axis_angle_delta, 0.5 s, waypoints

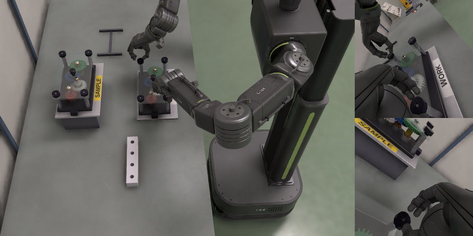R 535 -94 104, 1 1 -100, 98 -19 0, 22, tips 14 27 100, 20 62 106, 6 62 105, -9 34 55, -18 33 49. L 444 97 95, 0 0 -100, -33 94 0, 31, tips 14 -16 104, 20 -60 105, 5 -61 105, -9 -34 50, -18 -34 45. Base. Camera 457 1000 1173, -3 -60 -80, -100 5 0

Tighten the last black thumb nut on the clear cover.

right position: -0.6 0.0 -1.0; rotation: -0.73 0.65 -0.22 0.5; gripper: 3.4; thumb: -0.2 -1.1 0.4; index: 0.0 0.0 0.0; middle: 0.0 0.0 0.0; ring: 0.0 0.0 0.1; little: 0.1 0.0 0.1
left position: -0.1 0.0 0.1; rotation: 0.78 0.49 0.39 0.1; gripper: 3.3; thumb: -0.1 0.0 0.1; index: 0.0 -0.3 0.0; middle: 0.0 -0.1 0.0; ring: 0.0 0.0 0.3; little: 0.1 0.1 0.4
base: 0.0 0.0 0.0
